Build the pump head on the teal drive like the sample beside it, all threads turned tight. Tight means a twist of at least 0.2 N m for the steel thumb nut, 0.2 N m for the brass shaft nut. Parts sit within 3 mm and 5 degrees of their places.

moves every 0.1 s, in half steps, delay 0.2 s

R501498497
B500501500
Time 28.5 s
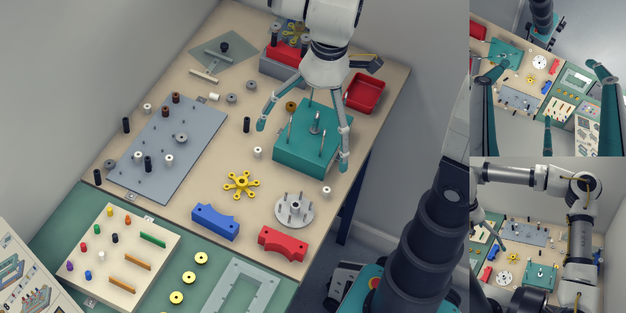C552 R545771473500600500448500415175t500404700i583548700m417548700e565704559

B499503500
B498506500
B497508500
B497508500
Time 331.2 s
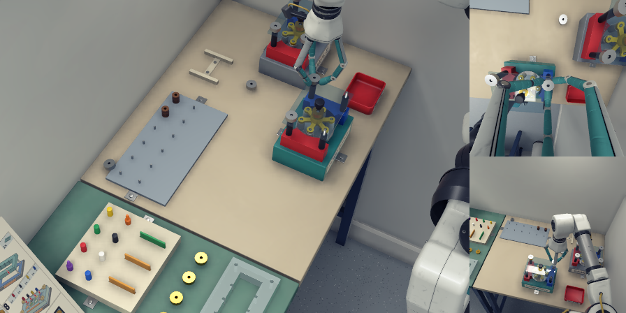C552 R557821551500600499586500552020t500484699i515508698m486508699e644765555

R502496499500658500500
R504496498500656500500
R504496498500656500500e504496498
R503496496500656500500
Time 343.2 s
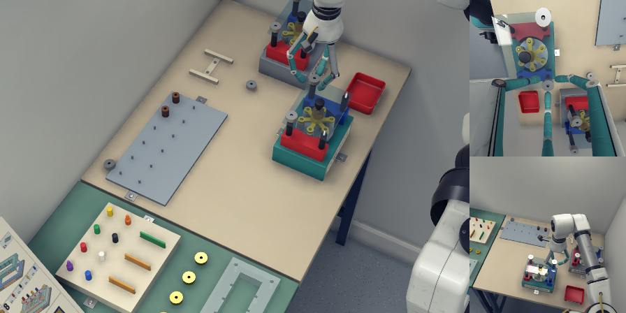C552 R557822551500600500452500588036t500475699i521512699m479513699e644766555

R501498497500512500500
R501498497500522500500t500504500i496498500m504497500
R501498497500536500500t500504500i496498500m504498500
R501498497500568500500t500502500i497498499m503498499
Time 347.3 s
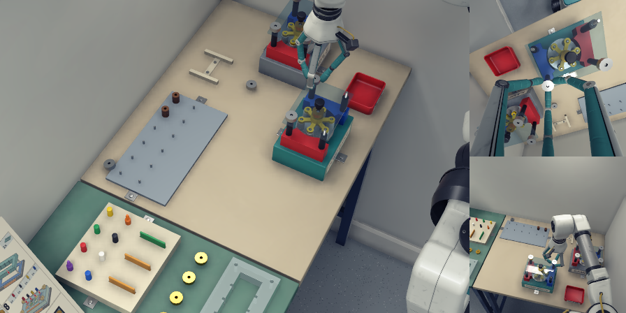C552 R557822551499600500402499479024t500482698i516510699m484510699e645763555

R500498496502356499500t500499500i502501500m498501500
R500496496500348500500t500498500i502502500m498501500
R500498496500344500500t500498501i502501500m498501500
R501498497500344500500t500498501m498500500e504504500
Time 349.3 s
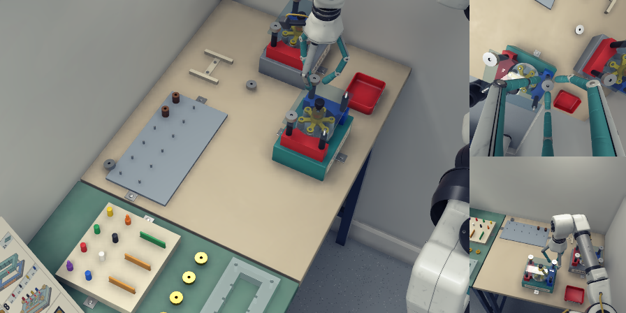C552 R557822551500600500542500591035t500476699i521512699m479512699e644766555

hold
hold
hold
Rt500502500i498499500m502499500
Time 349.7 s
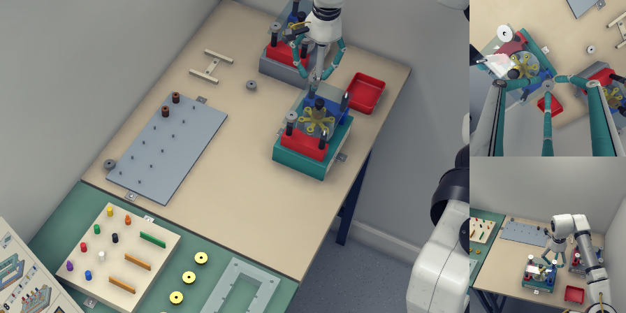C552 R557822551500600500507500600035t500476699i521512699m479512699e644767555

Rt500508500i493496500m507496500
Rt500503500i499499500m501499500
Rt500510497i487493496m513493496
Rt500522491i472484487m528484487
Rt500530487i463479481m537479481
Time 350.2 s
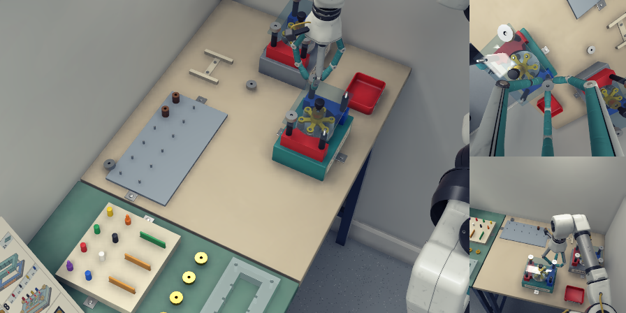C552 R557822551500600500507500600025t500481699i517510699m484509699e644767555

R500496496500506500500t500529488i464479482
R498496496500540500500t500530487i461477479m538479480
R499496498500580500500t500533485i457475475m542477476e506498499
R499496498501610502500t500534485i456474474m543477475
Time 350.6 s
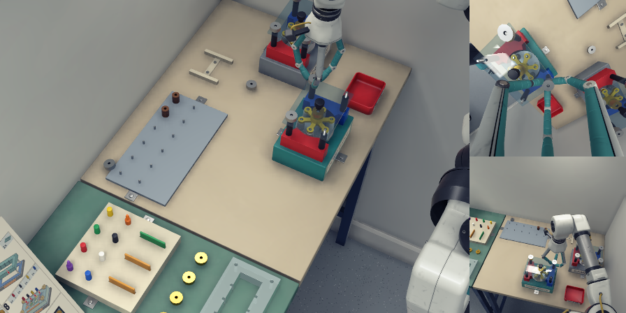C552 R557822551500600500507500600019t500485697i515509698m487507698e644767555

R499496498501624502500t500536484i454472472m546476473
R501496497500630500500e506498499
R501496497500632500500
R499496498500632500500
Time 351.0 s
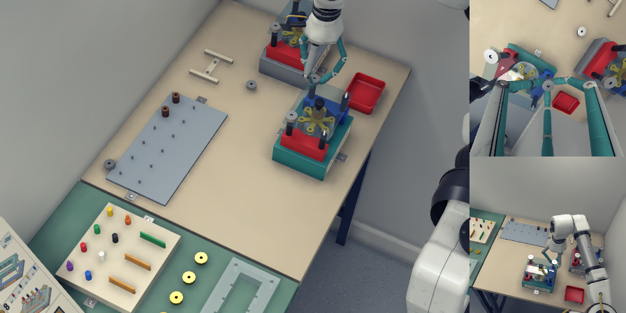C552 R557822551500600500555500584018t500485697i514509698m487507698e644766555

R499496498500632500500
R502496499500632500500e508496498
R502496499500632500500
R502496499500632500500
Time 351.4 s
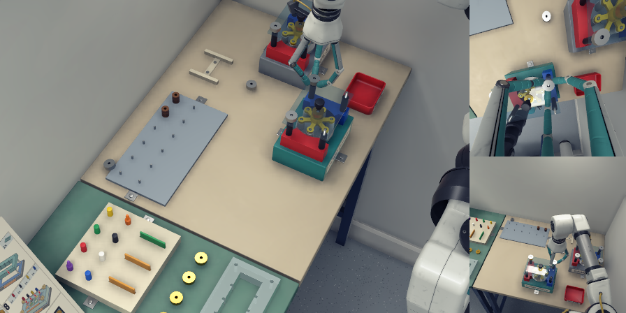C552 R557822551500600500597500525018t500485697i515508698m487507698e644766555

R502496499500624500500i451475472m543475474
R503496501500590500500
R504496500500552500500i449479472m540472474
R504496500
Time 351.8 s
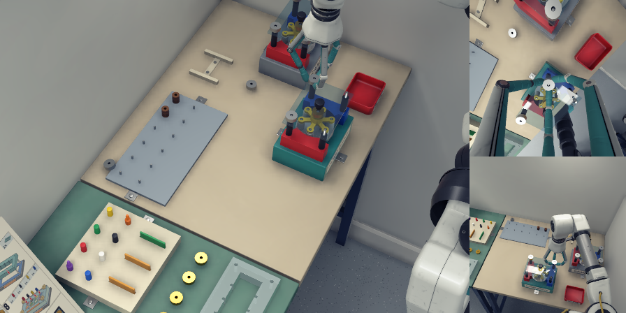C552 R557822551500600500593500462018t500485697i517505698m490509698e644765555

Rt500535484i447480471m538470474
hold
Ri447481471
R504496500502514499500
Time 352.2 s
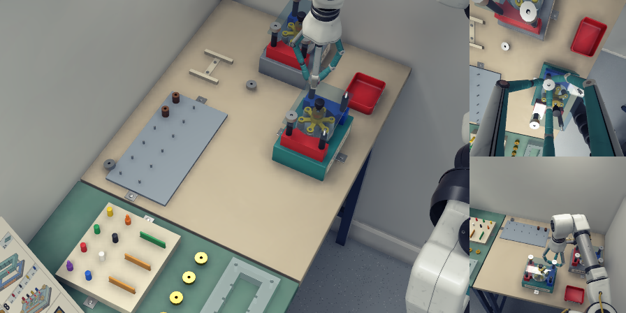C552 R556822551500600499577500436018t500485697i518505698m491510697e644765555

R504496500502538499500
R504496500500560500500t501535484i447481471m539470474
R506496499500574500500e508496498
R506496499500568500500
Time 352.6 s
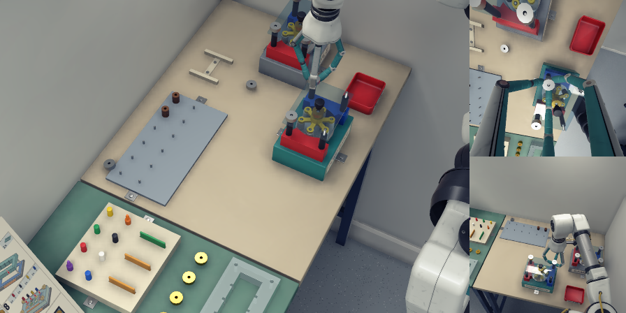C552 R556822551500600500572500431018t500485697i517506698m490509698e644765555

Rt501535485i446482471m538469475
R505496497500522500500
hold
Rt501535484i445483470m538468474
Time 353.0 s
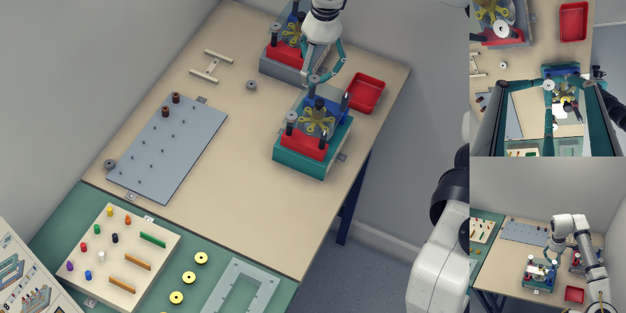C552 R556822551500600500544500410018t500485697i517506698m490509698e644764555

Rt501535484i445484470m537467474
Rt501527489i460482480m530477482
Rt500509497i485495495m510491495
Rt500499500i500500501m500501500
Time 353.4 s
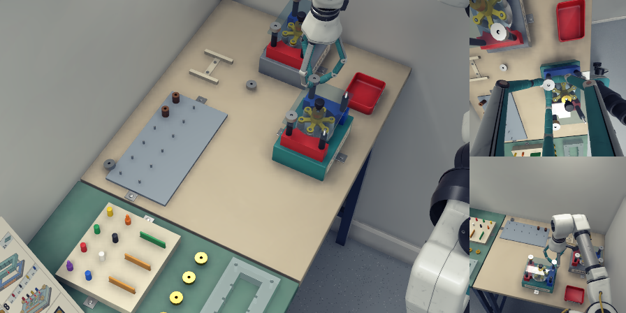C552 R556822551500600500541500409018t500485697i517506698m490509698e644764555

Rt500499500i501501500m499500500
R505496497t500499500i501501500m499500500
Rt500499500i502502500m499500500
Rt500498500i503502500m498501500
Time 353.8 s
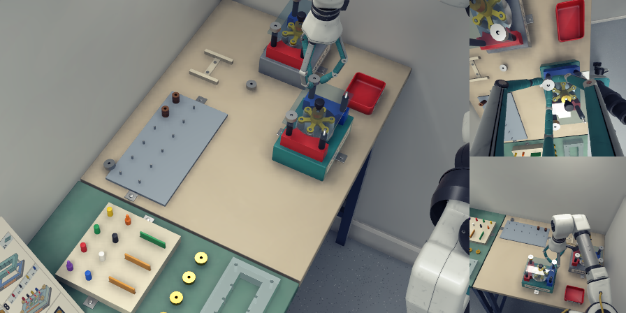C552 R557822551500600500540500408023t500482698i519506699m488511698e645764555

Rm499501499
hold
Rt500499500i500502500m496501500
Rt500498501i500503500m495501501
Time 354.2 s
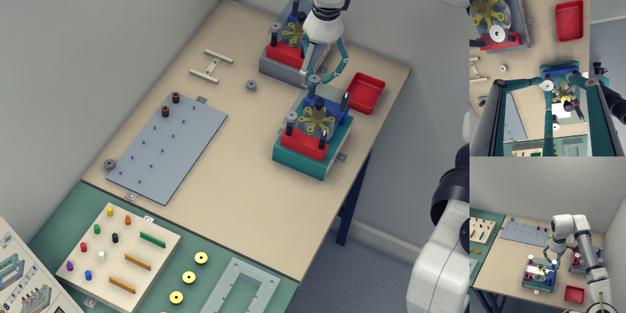C552 R557822551500600500540500408029t500480698i522508699m485512698e645764555

Rt500497501m495501501
R501494497t500497501i500502500m497500501
R501480497i500501501m498500501
R496462500500496500500
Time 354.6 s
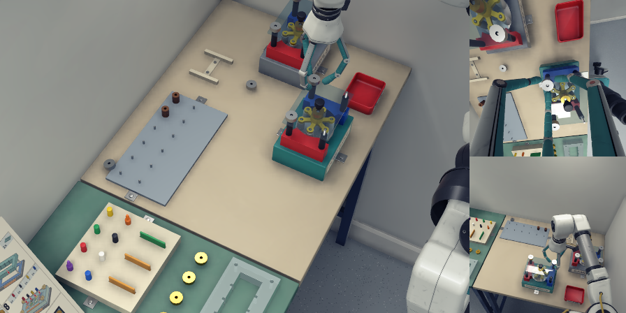C552 R557822551500600500540500408033t500477699i522511699m481512699e645764555

R476442515500484500500
R451432535500470500500
R424426557502452499500i500501500
R403426572503436501500
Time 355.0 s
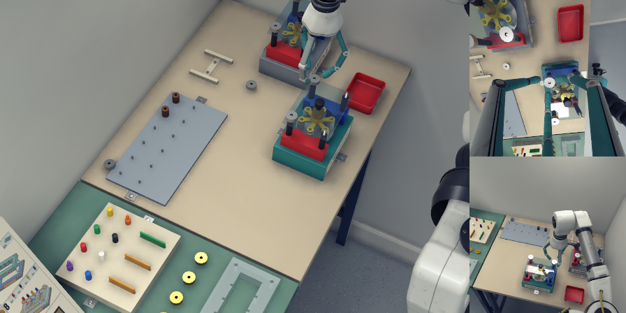C552 R555816553500600499544499410036t500476699i522512700m479513699e643763555

R391430581503422501500e383454490
R388440583501414502500e373458484
R391476581501406502500e377476482
R401522573503404501500
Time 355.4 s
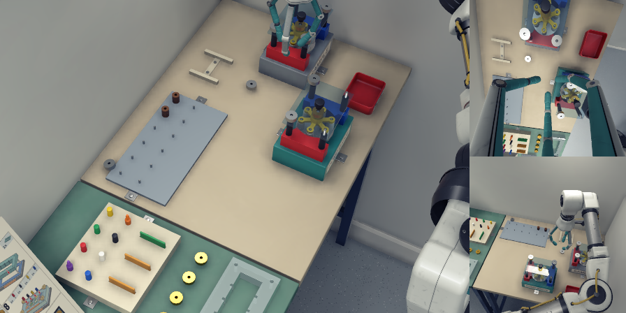C552 R540805565500600499573499432036t500476699i522513700m479513699e628756555

R429578554504402503500
R461620532504404503500
R486646512502408504500
R499654503501414502500
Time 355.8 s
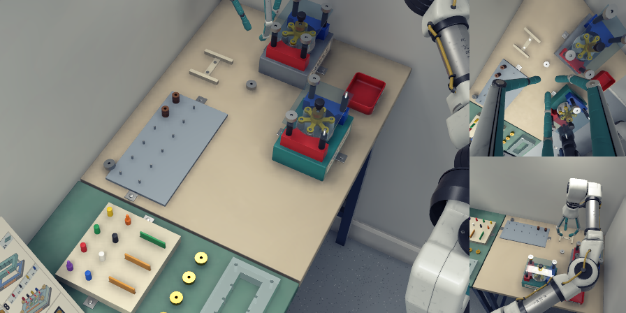C552 R524810576501600499598499478036t500476699i522513700m479513699e609754552

R501644497501428502500
R500628496501442502500
R500600496501458502500e506540506
R503572496501472502500
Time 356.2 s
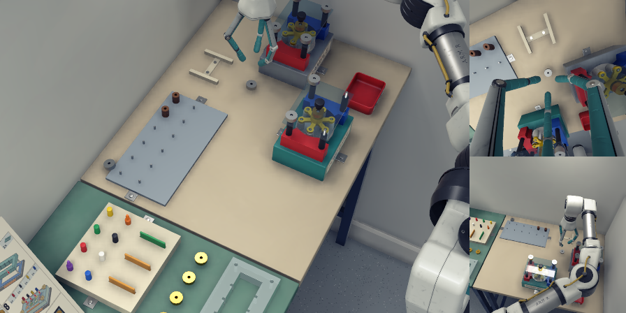C552 R523834578500600500597500525036t500476699i522513700m479513699e610765555

R503540496
R501518497
R501504497
hold
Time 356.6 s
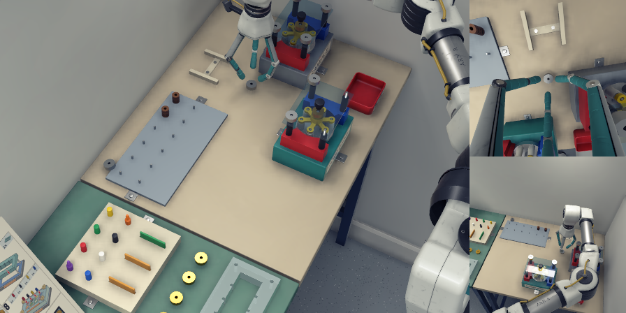C552 R523846577500600500592500539036t500476699i522513700m479513699e611770555

hold
hold
R501516497
R501536497
R501552497
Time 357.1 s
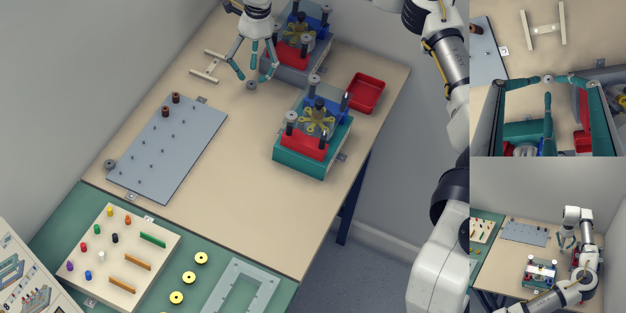C552 R523847578499600500592501540036t500476699i522513700m479513699e611770555

R501552497
R503538496
hold
hold
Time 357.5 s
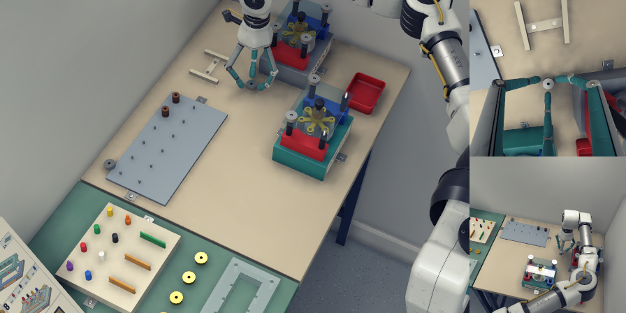C552 R523855578500600500592500540036t500476699i522513700m479513699e610773556

hold
hold
Rt500502501i497498500m502498500
Rt500504501i495497500m504497500
Rt500505500
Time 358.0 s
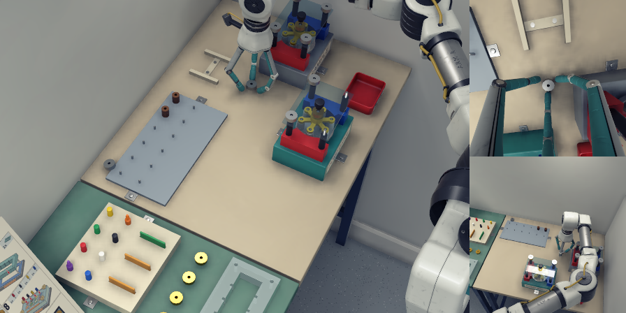C552 R524856577499600500592501540036t500476699i522513700m479513699e611774556

Rt500505500i496497500m504498500
Rt500505499i495497499m504498499
Rt500510497i487493496m512493496
R501494497t500513495i483490493m516491494
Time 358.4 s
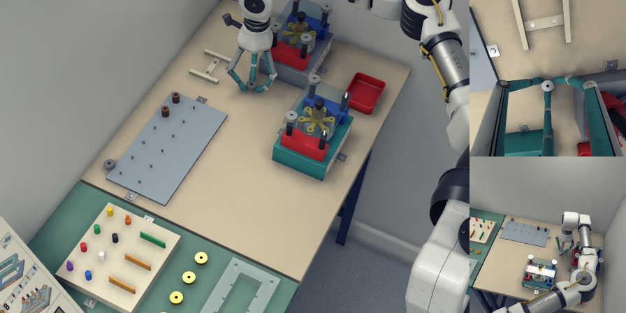C552 R524856577499600500592501540026t500481700i517510700m483510699e611774556

R501478497502498499500t500511496i486492494m514492495
R501454497502492499500t500509497i488492495
R500418496500476500500t500509497i487492495m515491494
R500386496500458500500t500510497i486491495m516491494
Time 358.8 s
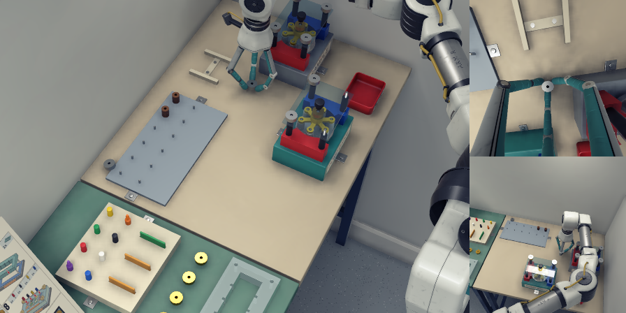C552 R524855578500600500592500540020t500484698i514508699m484509699e611774556

R502358495500436500500t500511497i485492494
R510346490499418498500m517491494e502440490
R533352473499404498500e522446495
R561372456501396497500e552456500
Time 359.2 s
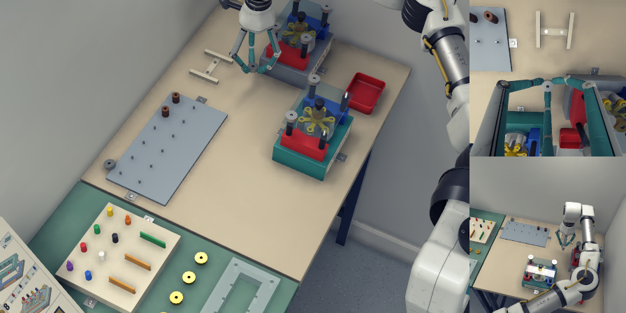C552 R523841578499600500582500557020t500484699i514508699m485509699e611769555

R587406438500394500500t500512496i483491493m518489493
R606438427500392500500t500514495i481490492m520488492
R618468419499392498500t500515495i479489492m522487491
R622484414499392498500t500516494i479488491m523487490
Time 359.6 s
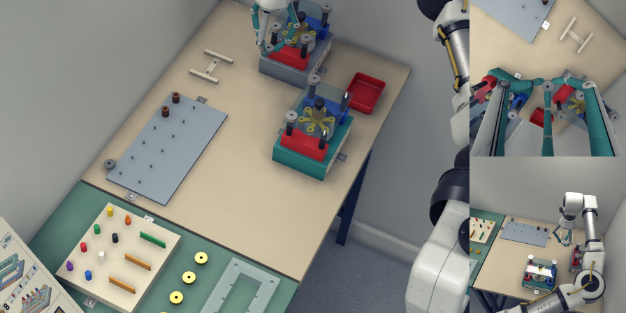C552 R533818571500600500533500595020t500484699i514508699m484508699e618761555

R628494409499394498500m524487490
R634496406499396498500
R628498409499408498500e617532485
R619498416499424498500i478488491m525486490
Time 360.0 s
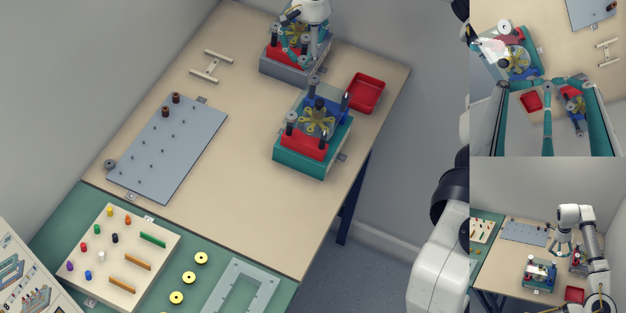C552 R553815557499600501473499596020t500485698i514508699m485509699e637764556

R593500432498446496500
R568500448498464496500
R539498468
hold
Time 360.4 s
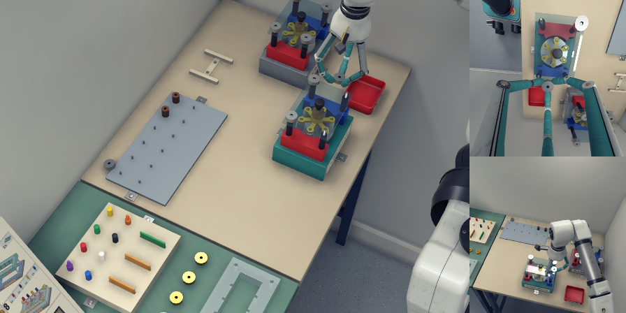C552 R571815545500600501437499577019t500485698i514508699m485509699e654769553

R507498492
hold
hold
hold
R502506495504496503500
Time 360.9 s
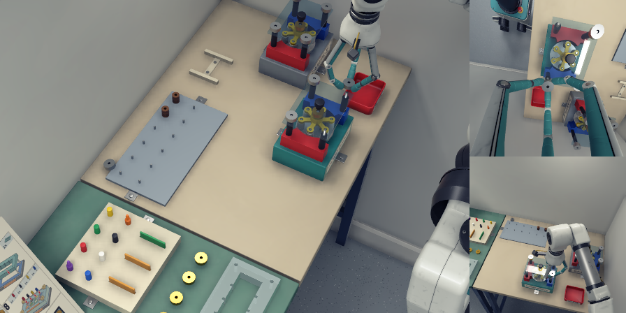C552 R575815542501600500432500574019t500485698i514508699m485509699e658770552

R501514493507492505500t500515495i477489490m525485489
R501518493507492505500
R502518495
R500516496m525487489
R501514497t500509497i485492494m518491493
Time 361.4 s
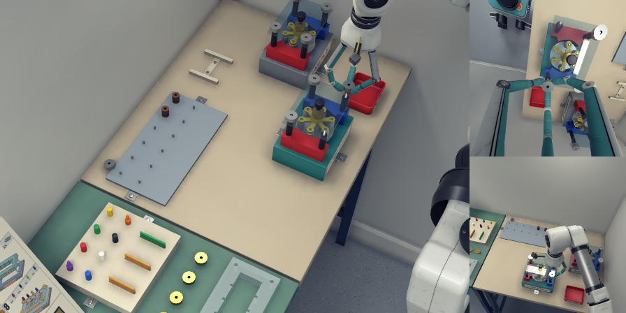C552 R575817542499600503430497572019t500485698i513509699m484509699e659771552

hold
Rt500509498m519490493
R500500496
hold
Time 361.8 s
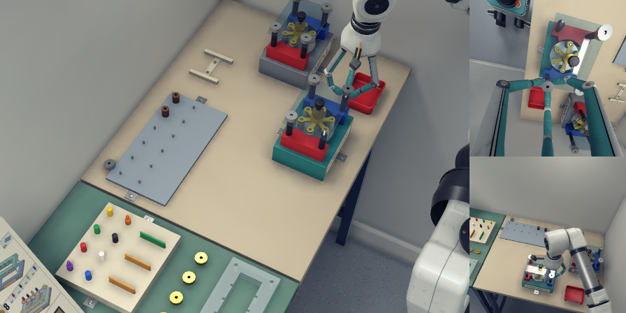C552 R575820542498600504430496571020t500484698i513509699m484509699e660772552

hold
Ri485493495m518491493
R501498497500480500500
R501498497500446500500i486494495m517492493
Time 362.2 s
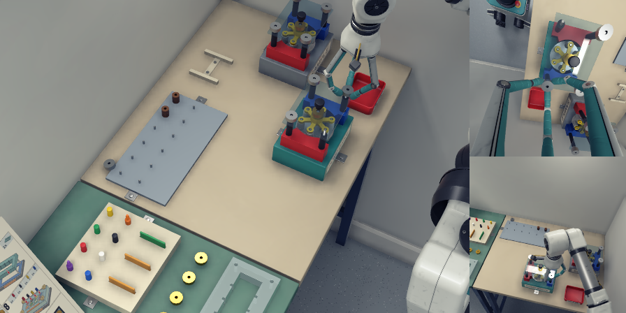C552 R575821542498600504430496571020t500484699i514508699m484508699e660772552

R504500498501412502500t499509497
R504502498501394502500i487494496m517492494
R504504498501406502500t499510497i485493495m518491493
R501502497502438499500t499513496i481491493m521489492
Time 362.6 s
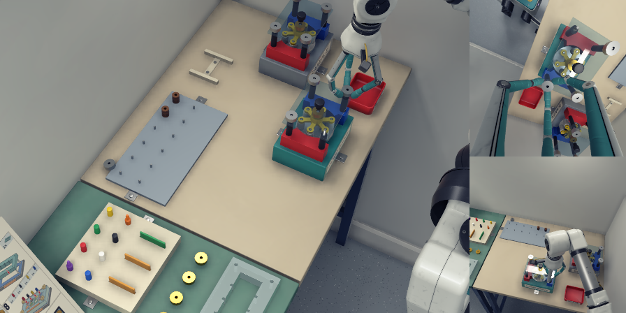C552 R575821542497600503411496546020t500484699i514508699m485509699e661773552

R498500496502496499500t499510497i484491494m519490493
R498500496502560499500t499512496i484488493m523491491
R498500496500610500500t499513496i483487493m524492491e497496499
R498500496500636500500t499514496i481488492m525490490
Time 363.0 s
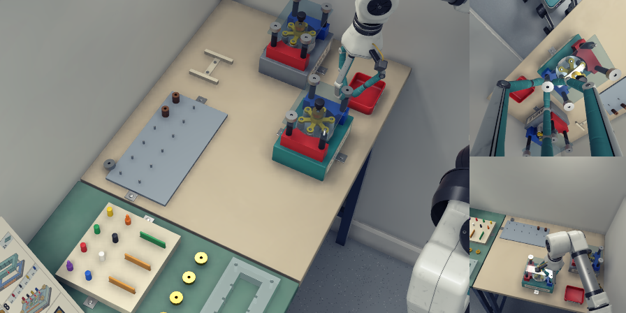C552 R575821542496600502402496520020t500484699i512509699m483507699e662773551

R498500496500648500500t499514496i479491492m523487491
R498500496500650500500t499513496i479492492m522486491
R499500498498652501500t499512496i480492492m520487491
R499500498498652501500t499511497i481492493m519487492
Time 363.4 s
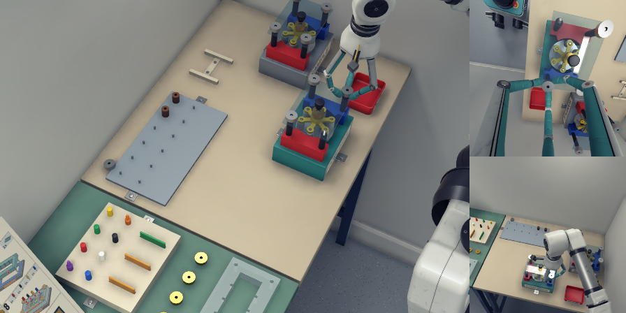C552 R575821542499600504441496580020t500485698i514507699m486510699e660772552

R500500500498652501500t499511497i481493493m519488492
R500498500498652501500t499512496i480492492m521487491
R502498499496652502500t499512496m520487491
R504500498497652504500
